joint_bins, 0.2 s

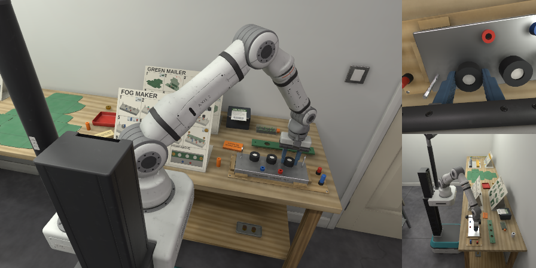R joints 52 48 93 0 39 130, 421 -464 60, 0 0 -100, 5 100 0, 40. Torso joints 588. Base. Camera -433 -248 734, 81 15 -57, 20 -98 3

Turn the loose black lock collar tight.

128 128 128 127 128 174 1 128 128 128 128
